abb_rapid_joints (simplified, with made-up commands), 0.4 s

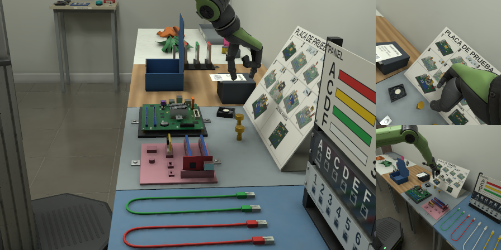R joints -54 120 87 0 124, 513 -495 958, 1 0 -100, 100 -8 1, 22, tips 15 21 125, 15 73 126, 6 44 74, -10 41 66. Torso joints 752. Base. Camera -95 -1434 1273, 39 83 -39, 91 -42 2
MoveAbsJ [-54.3,119.8,87.3,-0.5,123.8], v10, fine, tool0;
g_MoveTo 22.4;
Set_thumb [15.3,20.7,124.6];
Set_index [15.4,72.6,125.5];
Set_middle [6.1,43.7,74.0];
Set_ring [-9.8,40.6,65.9];
Set_torso [751.9];
Set_base [0.0,0.0,0.0];

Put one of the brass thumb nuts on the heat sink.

MoveAbsJ [-54.3,119.9,87.4,-0.5,123.9], v100, fine, tool0;
g_MoveTo 22.2;
Set_thumb [15.2,20.9,124.2];
Set_index [15.3,72.7,125.5];
Set_middle [5.9,43.1,74.8];
Set_ring [-9.8,40.6,66.0];
Set_torso [717.3];
